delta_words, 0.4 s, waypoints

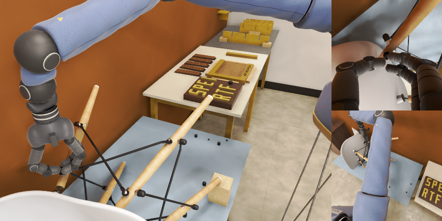R -296 528 548, 0 100 0, 87 0 49, 1, tips 0 -14 159, 15 12 160, -15 8 159. Base. Camera 889, 0 51 86, 100 0 0

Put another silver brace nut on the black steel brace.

R down 2 tipaway 0 close 1t500502498i500495497m500500500 B500500500
